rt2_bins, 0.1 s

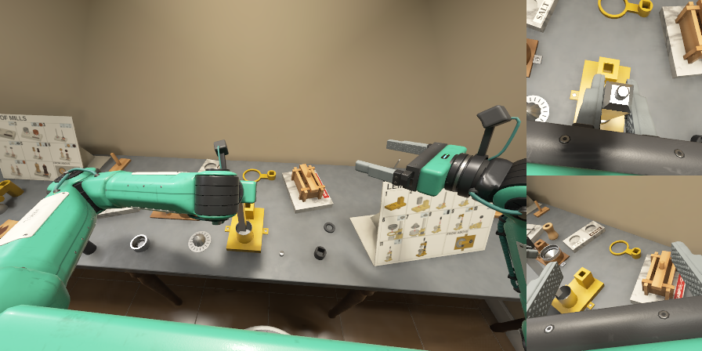R 479 -208 430, 69 64 -33, 67 -74 -1, 110. L 477 104 289, 68 1 -73, 2 -100 0, 20. Base. Camera 135 6 702, 69 6 -72, 9 -100 0

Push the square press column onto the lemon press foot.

0 128 128 128 128 128 128 0 134 128 128 128 128 128 255 128 128 128
